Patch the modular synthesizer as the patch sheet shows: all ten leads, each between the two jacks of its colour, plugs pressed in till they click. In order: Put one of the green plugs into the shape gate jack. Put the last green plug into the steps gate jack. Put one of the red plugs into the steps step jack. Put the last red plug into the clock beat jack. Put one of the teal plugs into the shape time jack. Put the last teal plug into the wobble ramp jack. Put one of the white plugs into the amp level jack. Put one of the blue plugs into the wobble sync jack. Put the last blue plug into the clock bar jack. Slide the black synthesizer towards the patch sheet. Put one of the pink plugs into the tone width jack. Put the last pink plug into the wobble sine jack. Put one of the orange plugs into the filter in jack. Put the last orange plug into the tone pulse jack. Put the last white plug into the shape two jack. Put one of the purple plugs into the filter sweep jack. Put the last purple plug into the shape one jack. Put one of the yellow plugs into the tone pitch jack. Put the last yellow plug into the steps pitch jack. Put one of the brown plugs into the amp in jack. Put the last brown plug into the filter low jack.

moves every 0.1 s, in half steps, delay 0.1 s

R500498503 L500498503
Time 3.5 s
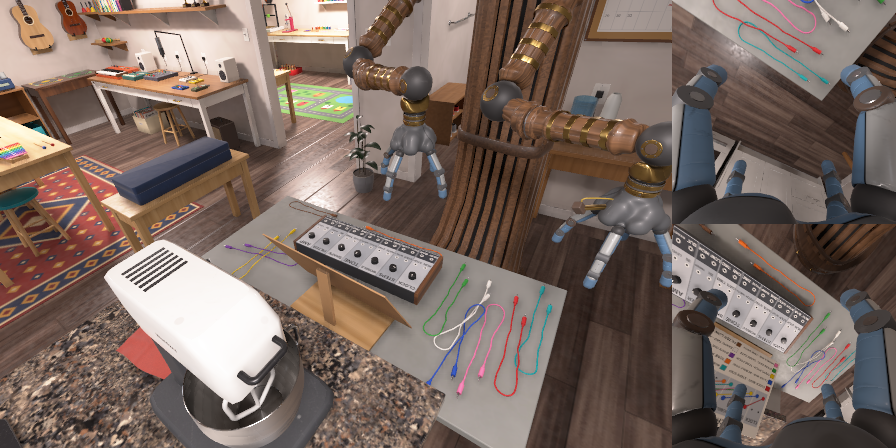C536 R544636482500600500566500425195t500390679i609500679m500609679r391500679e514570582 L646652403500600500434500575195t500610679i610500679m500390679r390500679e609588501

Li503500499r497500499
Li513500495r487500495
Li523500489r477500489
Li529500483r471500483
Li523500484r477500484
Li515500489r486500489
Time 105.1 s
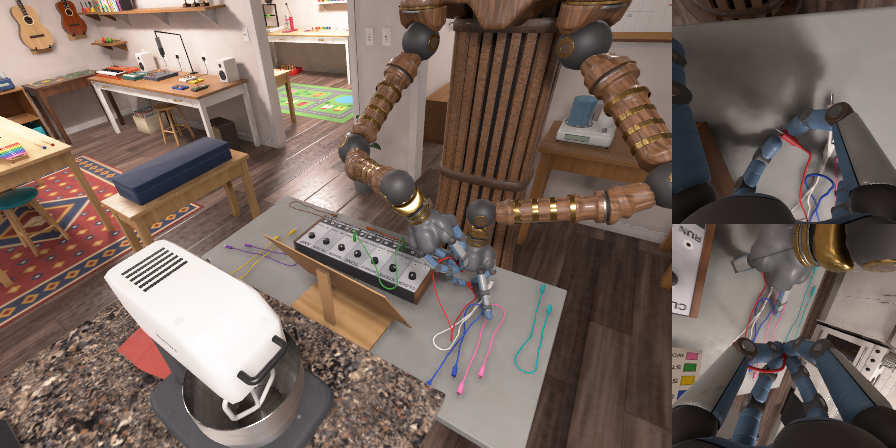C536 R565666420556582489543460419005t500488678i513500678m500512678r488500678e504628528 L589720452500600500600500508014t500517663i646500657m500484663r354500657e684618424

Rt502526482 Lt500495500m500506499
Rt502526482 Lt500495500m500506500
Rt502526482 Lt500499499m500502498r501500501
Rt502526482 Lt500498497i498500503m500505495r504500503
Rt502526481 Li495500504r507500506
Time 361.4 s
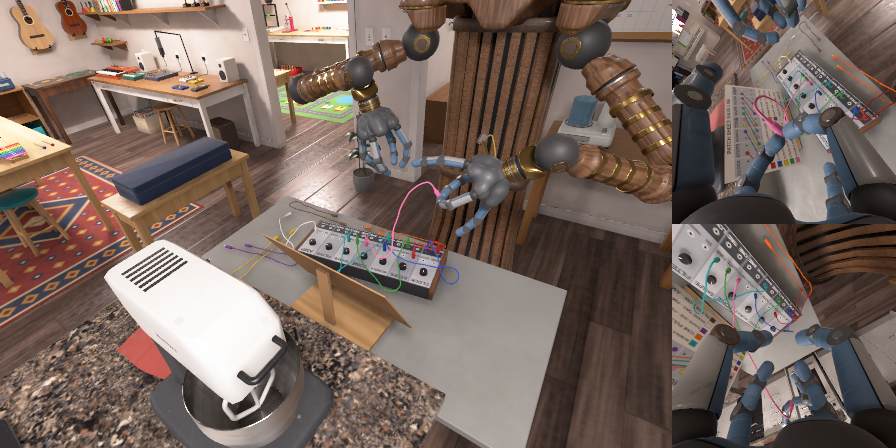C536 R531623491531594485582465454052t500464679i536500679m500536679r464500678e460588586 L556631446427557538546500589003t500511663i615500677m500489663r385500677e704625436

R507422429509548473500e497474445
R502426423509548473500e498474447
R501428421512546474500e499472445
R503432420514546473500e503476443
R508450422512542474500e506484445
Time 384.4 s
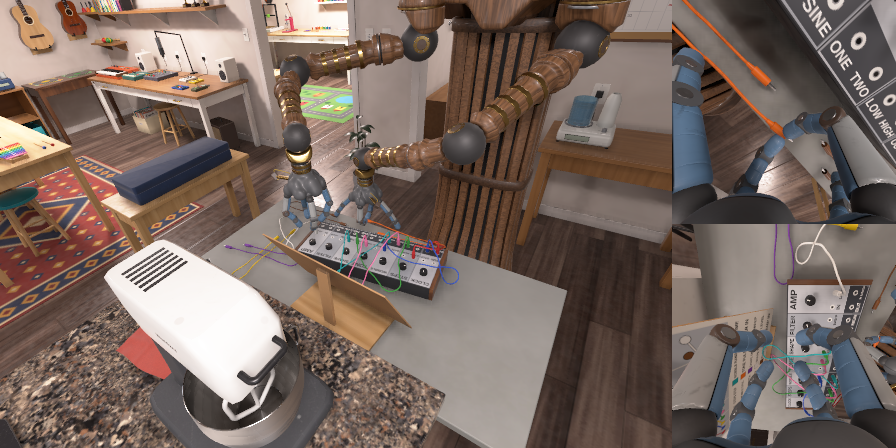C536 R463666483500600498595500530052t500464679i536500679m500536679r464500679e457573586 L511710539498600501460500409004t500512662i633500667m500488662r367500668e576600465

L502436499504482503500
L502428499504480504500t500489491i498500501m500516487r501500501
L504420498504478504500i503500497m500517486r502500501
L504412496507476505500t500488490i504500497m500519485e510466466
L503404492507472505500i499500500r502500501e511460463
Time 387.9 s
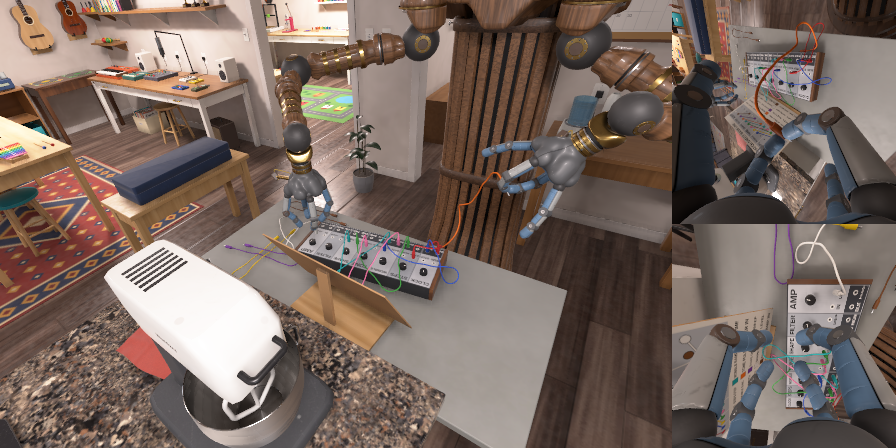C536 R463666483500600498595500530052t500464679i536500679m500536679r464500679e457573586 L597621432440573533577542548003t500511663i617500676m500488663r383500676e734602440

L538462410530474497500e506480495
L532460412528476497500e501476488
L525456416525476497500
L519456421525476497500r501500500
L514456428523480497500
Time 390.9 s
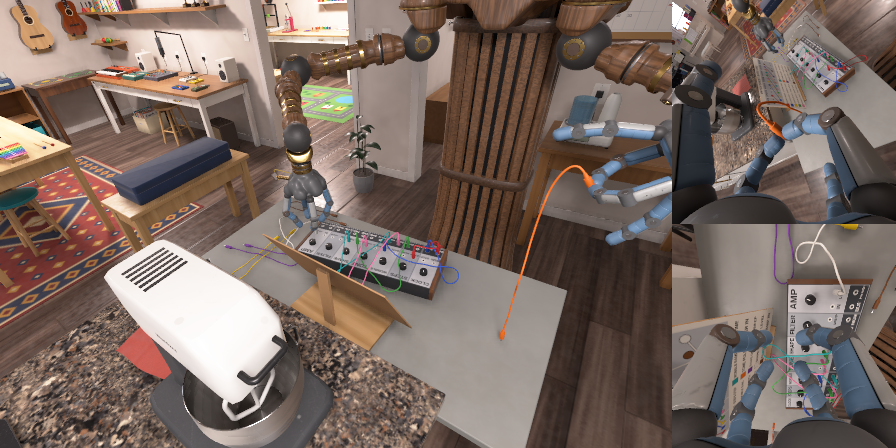C536 R463666482500600498595500530052t500464679i536500679m500536679r464500679e457573586 L604591384428558538546500589003t500511663i616500677m500488663r384500677e727583427

hold
hold
hold
hold
hold
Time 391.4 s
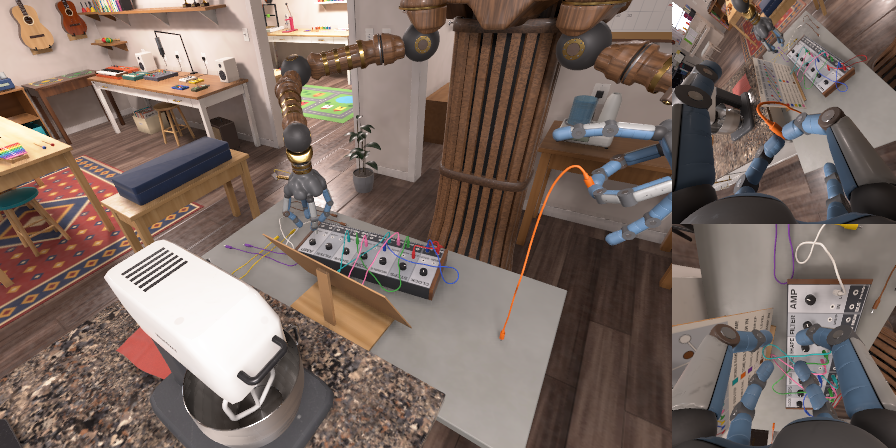C536 R463666482500600498595500530052t500464679i536500679m500536679r464500679e457573586 L604591384428558538546500589003t500511663i616500677m500488663r384500677e727583427

hold
hold
hold
hold
hold
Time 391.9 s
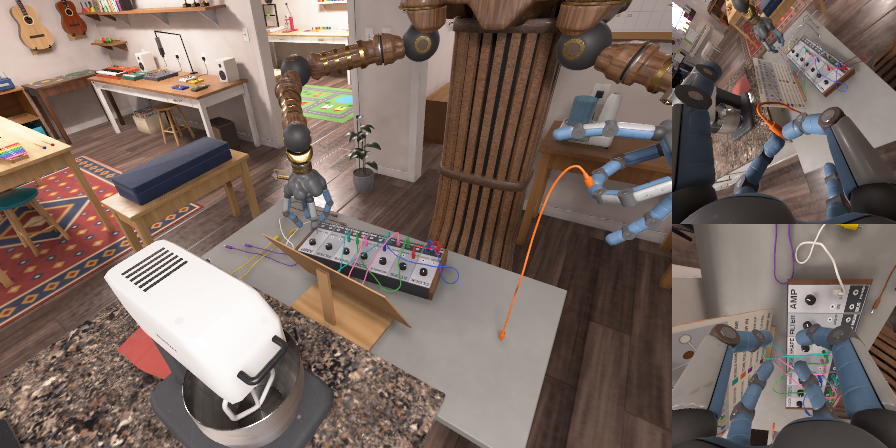C536 R463666482500600498595500530052t500464679i536500679m500536679r464500679e457573586 L604591384428558538546500589003t500511663i616500677m500488663r384500677e727583427

hold
hold
hold
hold
hold
L500508513e501502502
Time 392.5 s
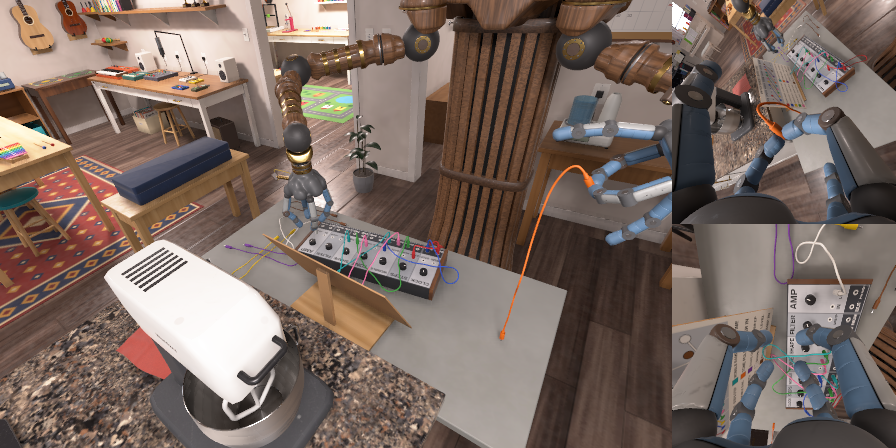C536 R463666482500600498595500530052t500464679i536500679m500536679r464500679e457573586 L604591384428558538546500589003t500510663i616500677m500488663r384500677e727583427

R503498501500502500500 L498522523e506514508
R513494500499506498500 L495544540e511534517
R530488497497514495500 L492564555e515548526
R555478489495526489500 L484576566e512556530
R578468481495538485500 L479584571e508560530
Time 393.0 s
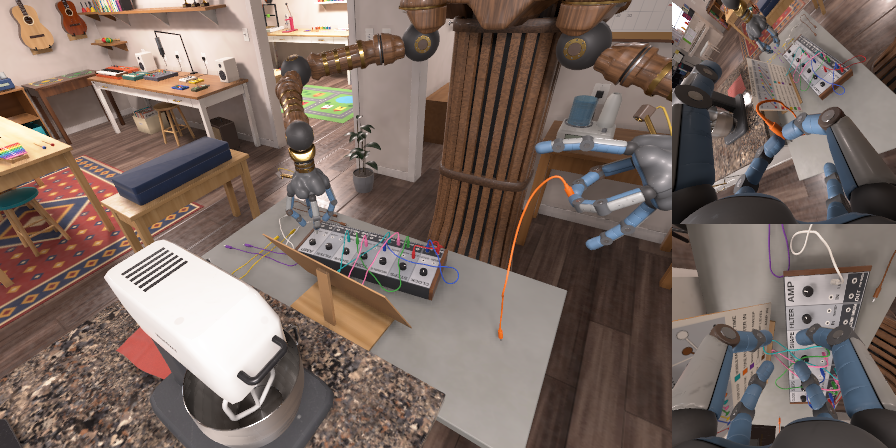C536 R470663481504600496598497519052t500464679i536500679m500536679r464500679e457574587 L602605396427557538546500589003t500510663i616500677m500488663r384500677e732593433

R593462476497546481500e503512483 L475586571e505558529
R603460474498550479500e503514479 L472584570e500556527
R606460474499550476500e504518480 L471584568e498554528
R604460475499550476500e505522479 L468586567500500500500e494554528
R604460475501550475500e505522475 L468584567e492552529
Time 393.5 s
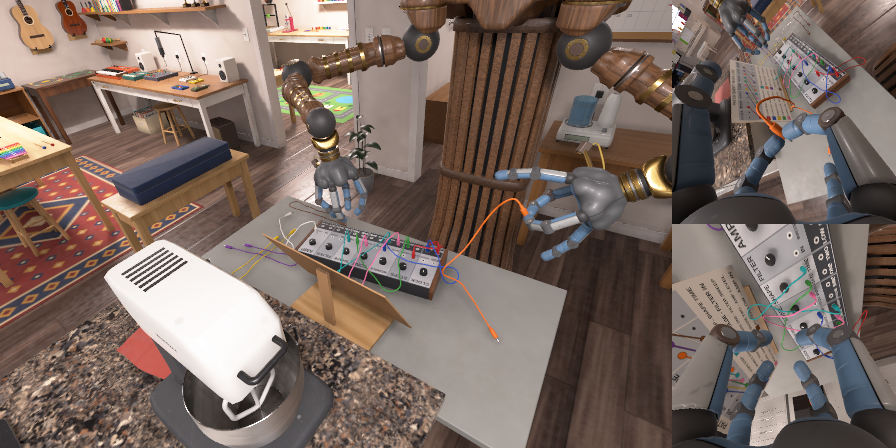C536 R498652473519597488594478473052t500464679i536500679m500536679r464500679e458578583 L594630415427557538546500589003t500510663i616500677m500488663r384500677e732609442

R606462474503548474500e505522471 L469584569e491550527
R606462474506548472500e506524468 L469584569e488548526
R604462475508548471500e507524465 L470584566e486548527
R605462473508546471500e509524464 L468584567e484546526
R605464473508546471500e512526461 L468584567e482544527
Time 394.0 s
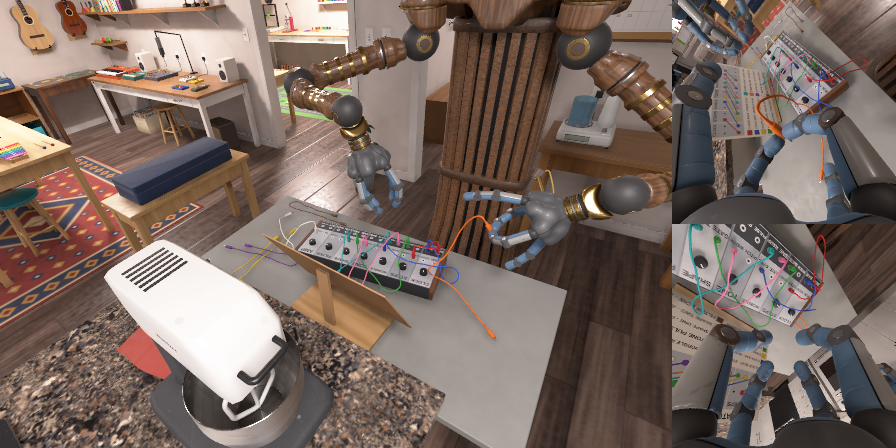C536 R528642465536591481563461433052t500464679i536500679m500536679r464500679e460583573 L585654433427557538546500589003t500510663i616500677m500488663r384500677e730623451

R606466474512546470500e513528458 L470578562e484540526
R606472474512544470500e514528457 L474568555
R598486473511538472500e517534458 L483550542
R583502474510532475500e521540461 L490530525
R556516481505518484500 L495512513
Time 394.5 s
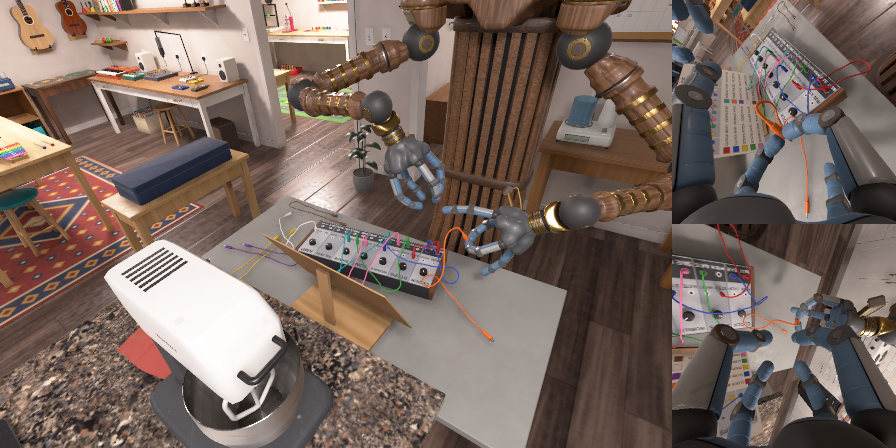C536 R556636457549583474522459411052t500464679i536500679m500536679r464500679e464590561 L579670446427557538546500589003t500510663i616500677m500488663r384500677e727632457

R530526489502506495500
R524538490
R531552487
R542566481e523536471
R547574477e528538466
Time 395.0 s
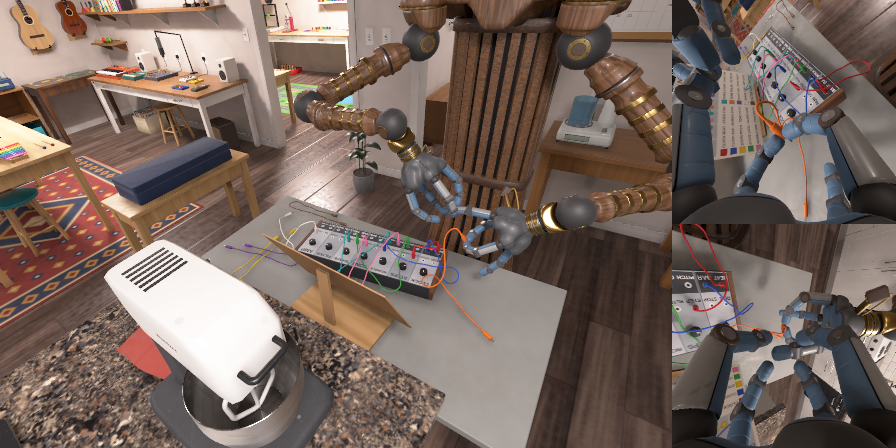C536 R566649452551582474519460410052t500464679i536500679m500536679r464500679e469598555 L578671446427557538546500589003t500510663i616500677m500488663r384500677e727632457

R546570480e529540468
R540562482e526536471
R530546488e521526479
R519530493e513518487
R508514498e508510494
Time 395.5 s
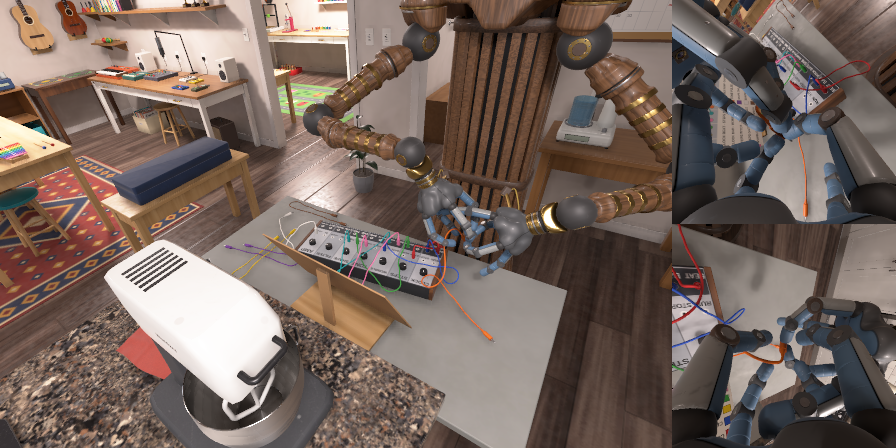C536 R576664447551582474519460410052t500464679i536500679m500536679r464500679e476607548 L578671446427557538546500589003t500510663i616500677m500488663r384500677e727632457

R501502502e502504499
hold
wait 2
Lt500477478m500535461
R497500504
R496500504
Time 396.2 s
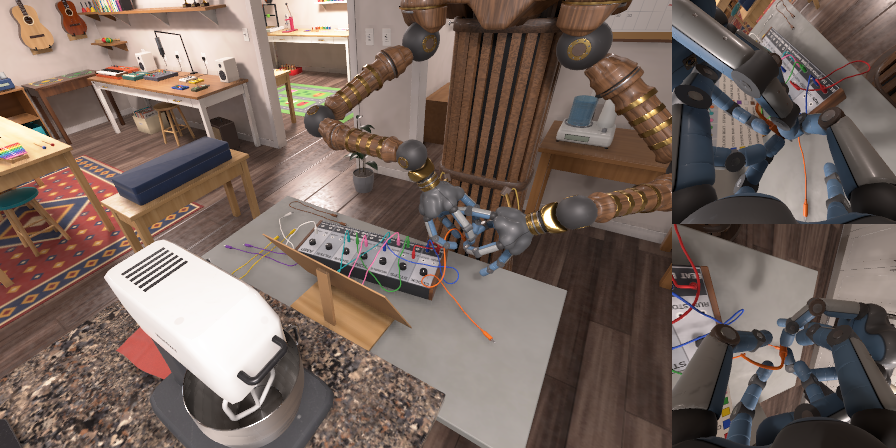C536 R576665447551582474519460410052t500464679i536500679m500536679r464500679e476607548 L578671446427557538546500589003t500510663i616500677m500488663r384500677e727632457

hold
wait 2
R500496504t500506500i495500500m500495500r505500500
hold
R500496504t500506500i495500500m500495500r505500500
R500498504t500506500i495500500m500494500r505500500
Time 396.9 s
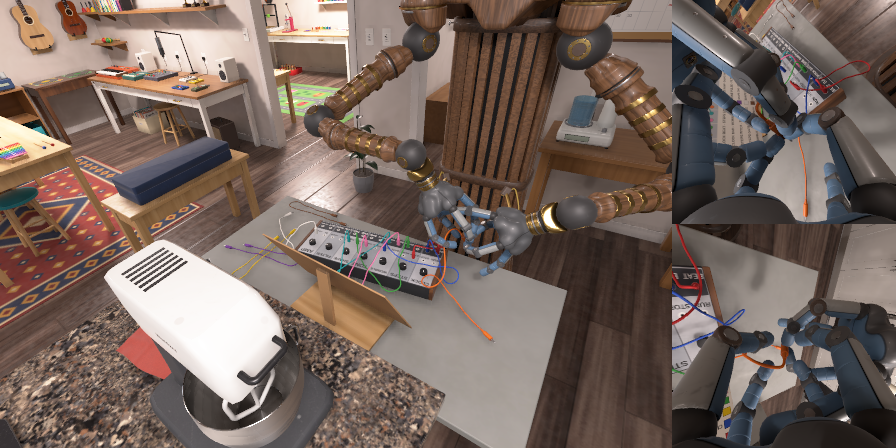C536 R576665447551582474519460410043t500469679i533500679m500532679r468500679e475607548 L578671446427557538546500589003t500511663i616500677m500488663r384500677e727632457

Rt500506500i495500500m500494500r505500500
Rt500506500i495500500m500494500r505500500
Rt500506500i495500500m500494500r505500500
Rt500506500i495500500m500494500r505500500
Rt500506500i494500500m500493500r506500500
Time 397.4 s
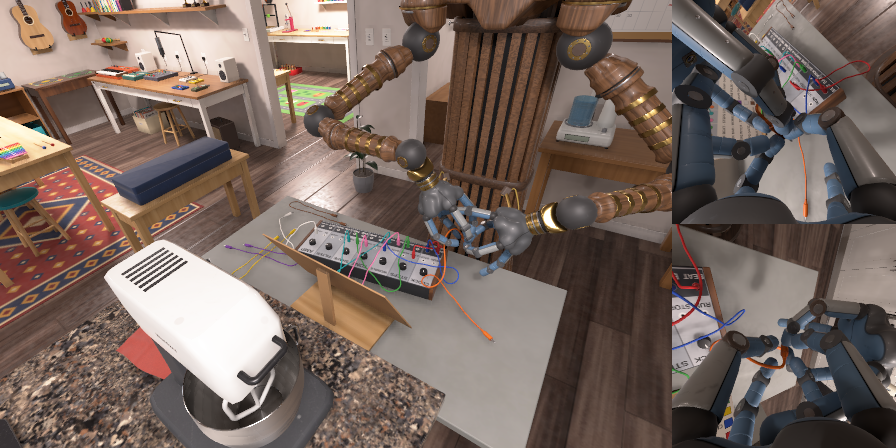C536 R576665448551582474519460410028t500478679i526500679m500525680r474500679e475607548 L578671446427557538546500589003t500511663i616500677m500488663r384500677e727632457

Rt500506499i494500499m500493499r506500499
Rt500506500i494500500m500492499r506500500
Rt500506500i494500500m500492499r506500500
Rt500505500i495500500m500494499r505500500
Rt500501499i494500499m500494499r506500499
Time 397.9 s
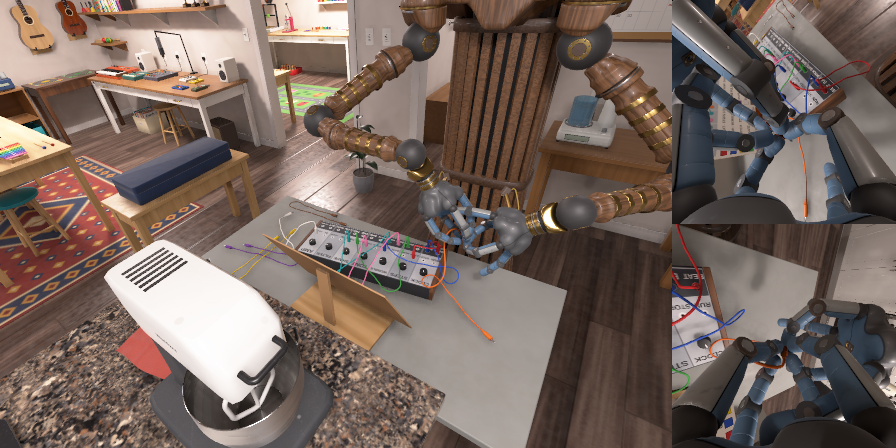C536 R575664448551582474519460410010t500486680i519500680m500516680r482500679e475607548 L578671446427557538546500589003t500510663i616500677m500488663r384500677e727632457

Ri494500499m500499499r506500499
Ri494500500r505500500
Rt500507497i493500496m500490495r507500496
Rt500519489i477500484m500473483r523500484
Rt500528481i463500469m500460470r537500469 L499498503
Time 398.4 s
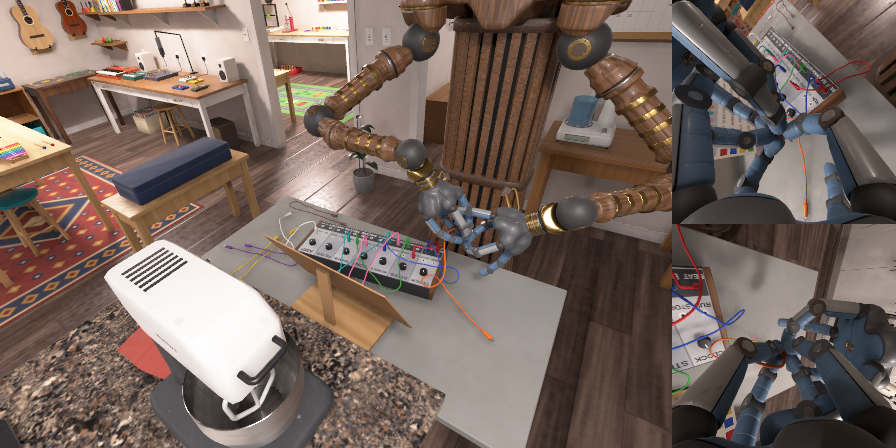C536 R575664448551582474519460410007t500487679i514500679m500514679r487500679e475607548 L578671446427557538546500589003t500510663i616500677m500488663r384500677e727632457

Rt500530477i459500465m500457464r541500465
Rt500530478i460500466r540500466
Rm500458465
Rt500529479 Lt500504500i494500502m500505493r506500502
Lt500511507m500485507
Lt500515508m500481511
Lt500514507m500481511
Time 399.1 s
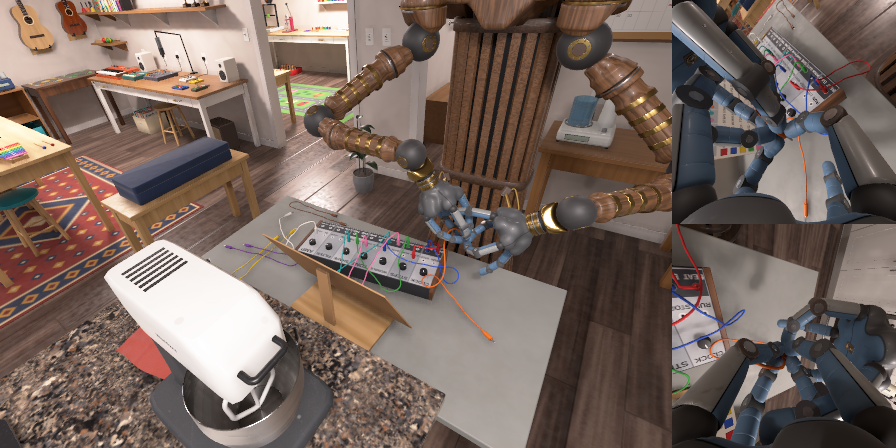C536 R576665448551582474519460410004t500489678i512500678m500513678r488500678e475607548 L578671446427557538546500589021t500520668i611500678m500479667r389500678e727632457

Lt500502503m500491507
Lt500495500m500502503
Lt500493500m500506502
Lt500497501m500505502
Lt500502504m500502503
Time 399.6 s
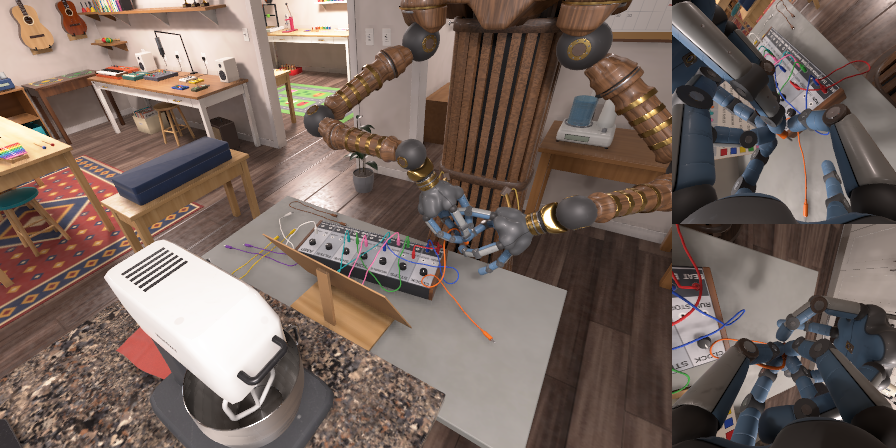C536 R576665448551582474519460410004t500489678i512500678m500513678r488500678e475607548 L578671446427557538546500589026t500519671i611500678m500474675r390500679e727632457

Lt500505506m500499504
Lt500507507
hold
Lt500503502
R490498507 L510498497t500500493i528500485m500495487r471500485
R473498518 L533494486t500505485i535500480m500492488r465500480
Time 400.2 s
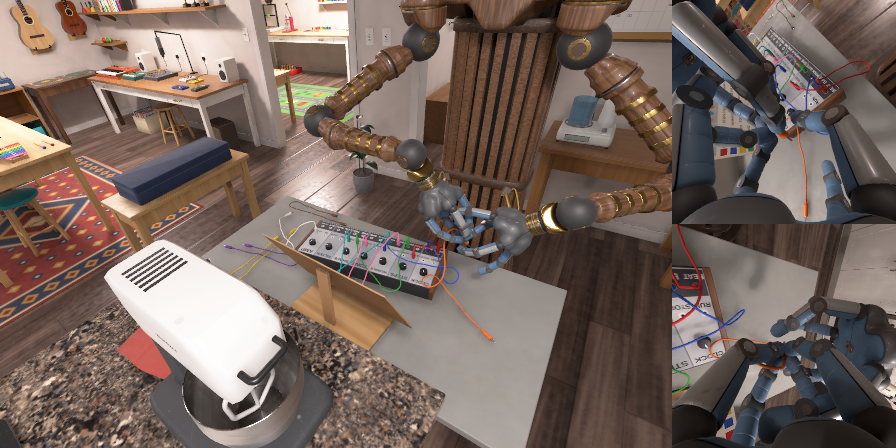C536 R575665448550582474519460410004t500489678i512500678m500513678r488500678e475607549 L579671446427557538546500589034t500527677i615500677m500473677r385500677e727631458

R455498527 L556492474t500505486i525500485m500494487r475500486
R443498533e477492554 L573490466i514500489m500497494r488500490
R449498532e480490546 L564492466499500498500i506500495m500500496r495500495
R471500519e488494526 L531500473493504495500t500500498
R487502509 L500514473486508489500t500501500
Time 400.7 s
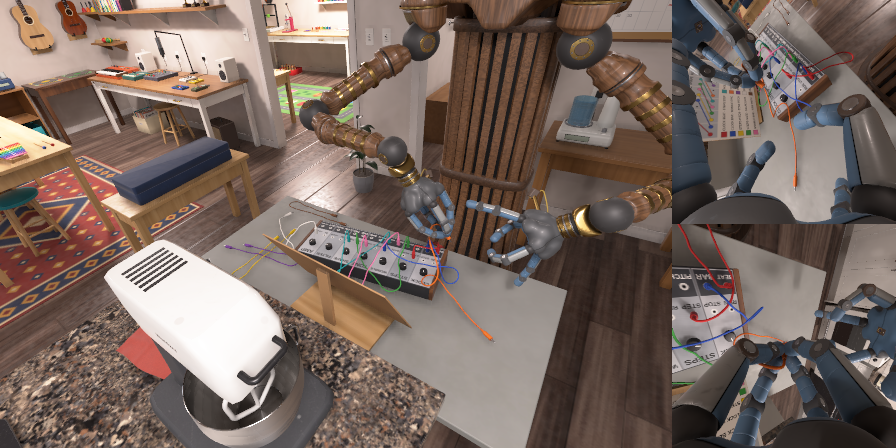C536 R563664455551582473519459411004t500489678i512500678m500513678r488500678e470606561 L594669437428559537547502588044t500532663i646500658m500468663r356500659e736627461

R487502506 L489526461477512480500t500500499r498500499
R484500508 L488532448470516475500
R481500512 L485536443466518472500
R480500514 L483536439464520469500e439438403
R480500514 L486538440464522469500e428436404
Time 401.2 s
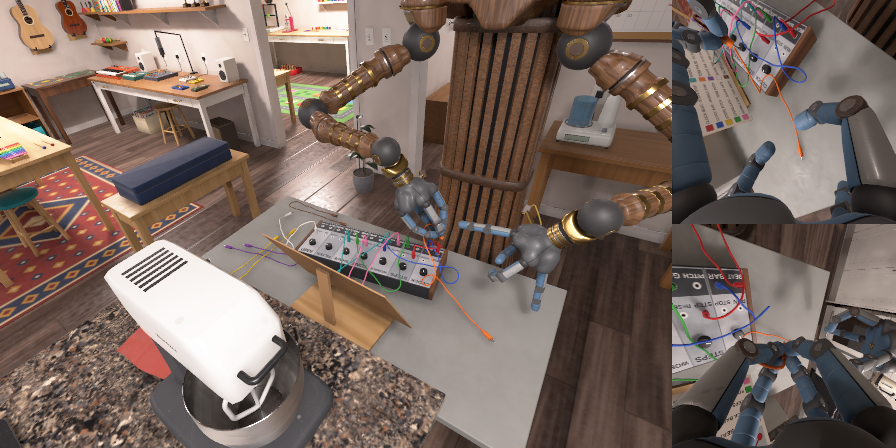C536 R559665456551582474519460410004t500489678i512500678m500513678r488500678e469606564 L591680422450582527562512578044t500532662i646500657m500468663r354500657e724614439

R482500513 L485538438466524468500
R482500513 L486542440468524467500
R481500512 L485544443470524466500
R481500512 L487550446472526462500
R482500513 L489554454476524465500e389470452
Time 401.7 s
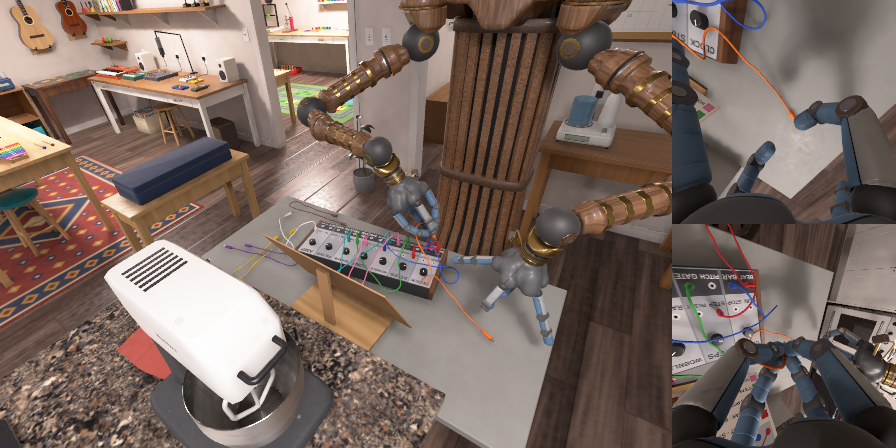C536 R553665459551582474519460410004t500489678i512500678m500513678r488500678e468606570 L589693404484598509582508556044t500532662i646500657m500468663r354500657e699601419

R482500513 L491560469480520472500e404484469
R487500511 L496558487486514480500
R493500508 L501544497
R498498505 L504528503
hold
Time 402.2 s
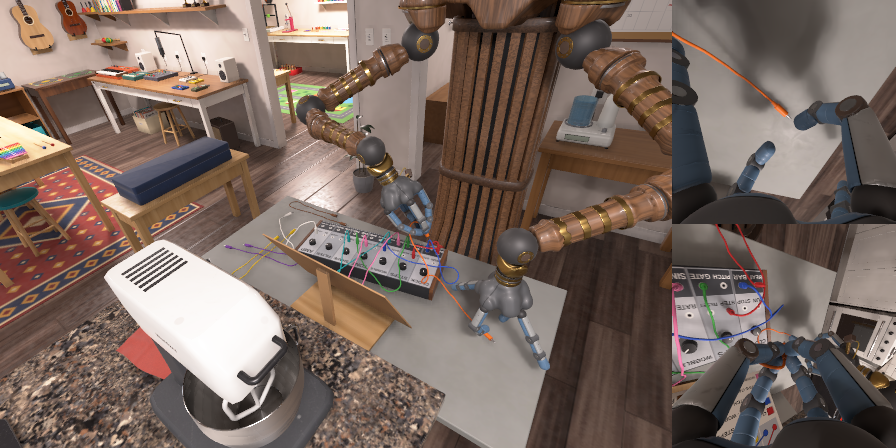C536 R550666461551582474519460410004t500489678i512500678m500513678r488500678e467605573 L588706399500600500588500547044t500532662i646500657m500468663r354500657e685600416

R501498502
hold
hold
L501522502t500497500m500505500
L501546502
L499556503499502498500t500497500e477526507
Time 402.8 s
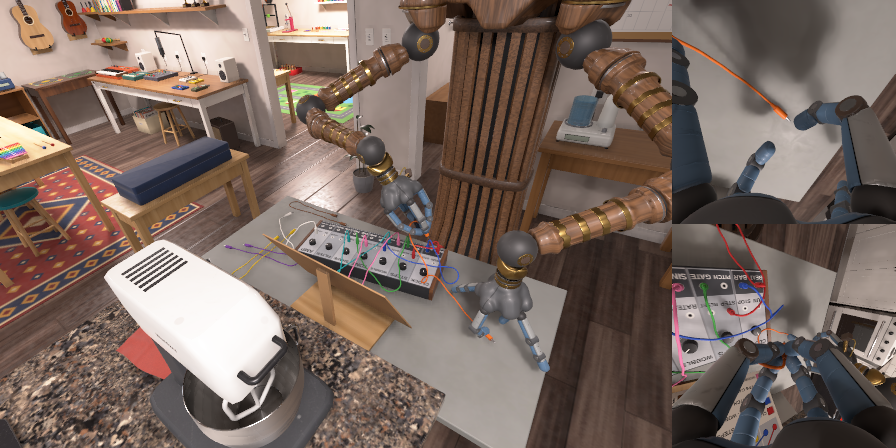C536 R550666461551582474519460410004t500489678i512500678m500513678r488500678e467605573 L588710399500600500588500547041t500530662i646500657m500470663r354500657e684604417

L501550502t500495500m500505500e479522506
L501534502m500505500e486520507
Rt500528480r540500465 L501516502t500496500m500505500e491512504
L502506504t500496501m500505500e494504501
Lt500496501m500505500
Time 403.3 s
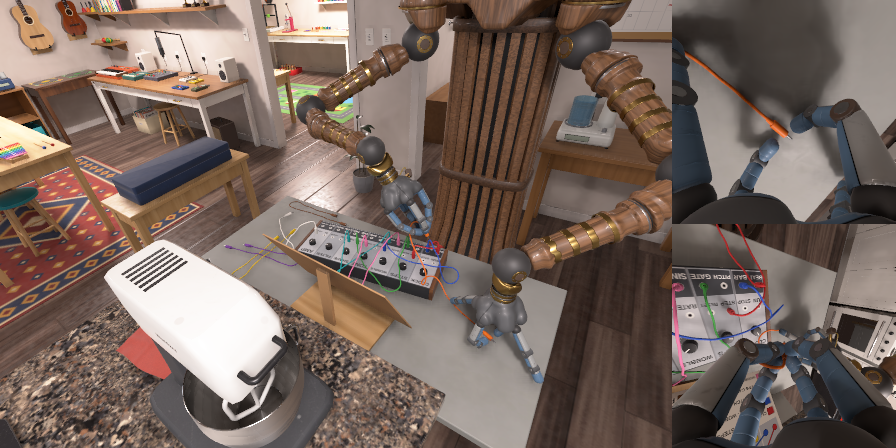C536 R550666461551582474519460410004t500489678i512500678m500513678r488500678e467605573 L588720399501600500589499546027t500524662i646500657m500477663r354500657e681607418

Lt500496500m500505500
Lt500495500m500505500
Lt500495500m500505500
Lt500495500m500505500
Lt500495500m500505500
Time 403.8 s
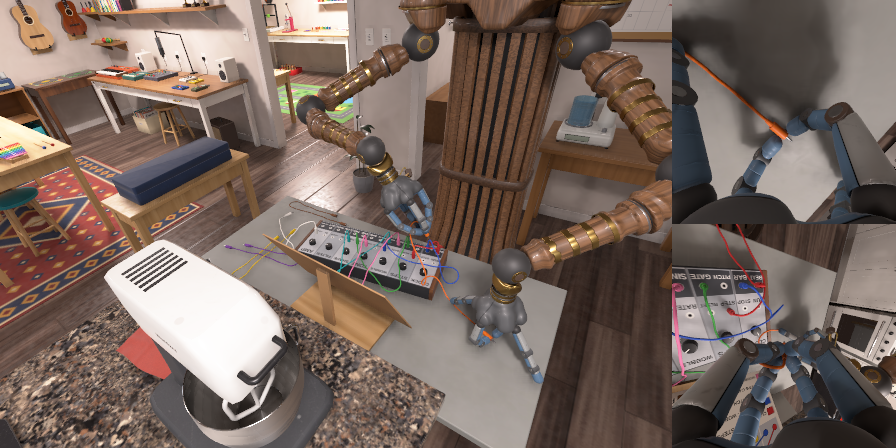C536 R550666461551582474519460410004t500489678i513500678m500513678r488500678e467605573 L588721399500600500589500546013t500517663i646500657m500484663r354500657e681607418

Lt500495500m500505500
Lt500495500m500506500
Lt500498498i499500501m500504497
R499498503 L501498502t500494495i496500503m500509493r503500502
R489494505497494504500 L501490502t500487490i494500505m500519484r505500505
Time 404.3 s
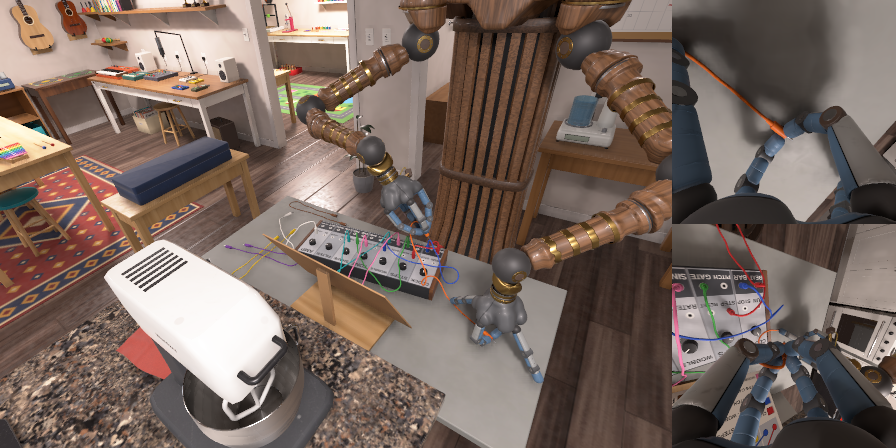C536 R550666461551582474519460410004t500489678i513500678m500513678r488500678e467605573 L588720399500600500589500546006t500513664i646500658m500488664r354500657e681607418

R478488511495488507500e488476504 L501476502t500481485i493500506m500527476r507500506
R459476520491478513500 L499454503502496504500t500481484i492500506m500529474r508500506
R438464528487468520500 L495436509504494509500i492500506m500529473r508500506
R425458533486460525500 L489426519507490514500t500481483i492500506r508500506e533482499
R421456535486456527500 L482426531512486519500t500480482i492500505m500530471r508500505e538490505
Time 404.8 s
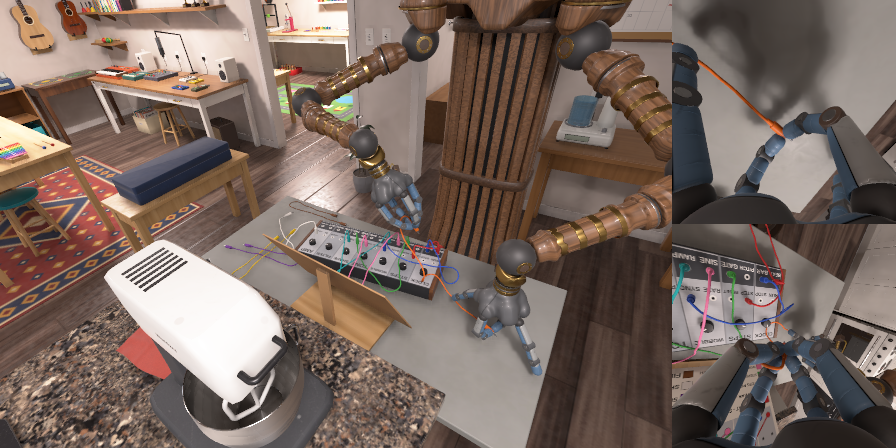C536 R538660466545586476541456420004t500489678i513500678m500513678r488500678e462594578 L587709400496600502587503549003t500512663i635500666m500489663r364500666e688603417

R419456536486454527500 L478430537515484522500i492500505r508500505e541502511
R419458536488454526500t500529478r539500466 L477434543516484523500i492500505r508500505e538510514
R418460536490452525500 L474436546516484523500i492500505r508500505
R418464541492452524500e489446528 L471436546517484521500i491500505r509500505
R418474545494452523500e491450531 L471438546519484520500
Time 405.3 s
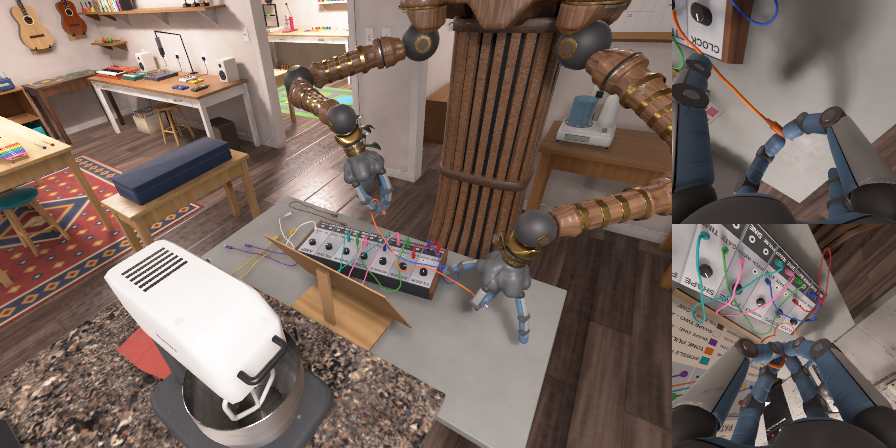C536 R515649476532593483581463453004t500489678i512500678m500513678r488500678e458578588 L579690411474596513577512563003t500512663i624500674m500489663r376500674e700605421

R419484549495452522500e495460534 L472440547520484522500
R424502553495450522500e498474537 L473440549520486522500i497500501r503500501
R431522559497450521500e500484540 L472440547520486522500
R445546561499450521500e502496535 L471440550520486522500
R460564558499450521500e503502528 L470440548521486519500i498500500r502500501
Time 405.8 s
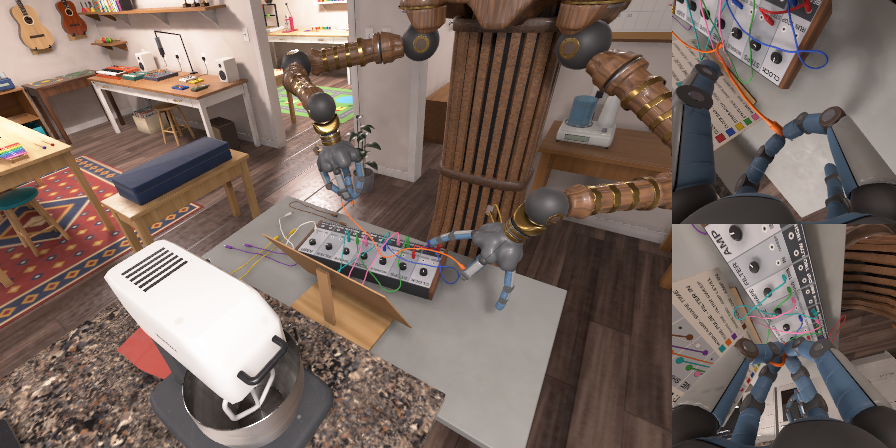C536 R493650490519598490598481498004t500489678i512500678m500513678r488500678e458571600 L571673424454585524564513576003t500512663i617500677m500489663r383500677e706612428

R473574554501450520500 L470442548522488518500
R480580550501448520500 L470442548521488521500
R486586543503448519500 L471442550521488521500e503534525
R490588534504452518500 L472442547523488520500e500532522
R494588519504464513500 L475444544522490518500
